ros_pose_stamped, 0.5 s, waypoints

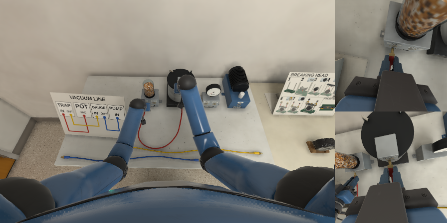R 631 -100 211, 49 -2 -87, -5 -100 -1, 14. L 627 127 61, 49 -3 -87, -5 -100 0, 14. Base. Camera 99 -2 897, 51 -2 -86, -3 -100 0
right_pose: {position: {x: 0.6313, y: -0.1004, z: 0.2108}, orientation: {x: 0.967, y: -0.023, z: 0.253, w: 0.002}}
right_gripper: {position: 0.0137}
left_pose: {position: {x: 0.6266, y: 0.1269, z: 0.0614}, orientation: {x: 0.966, y: -0.026, z: 0.256, w: 0.008}}
left_gripper: {position: 0.0136}
base: {forward: 0.0000, left: 0.0000, turn_left: 0.000}

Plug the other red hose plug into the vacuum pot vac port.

right_pose: {position: {x: 0.6401, y: -0.1007, z: 0.2112}, orientation: {x: 0.967, y: -0.023, z: 0.253, w: 0.002}}
right_gripper: {position: 0.0002}
left_pose: {position: {x: 0.6389, y: 0.1260, z: 0.0621}, orientation: {x: 0.966, y: -0.026, z: 0.256, w: 0.007}}
left_gripper: {position: 0.0000}
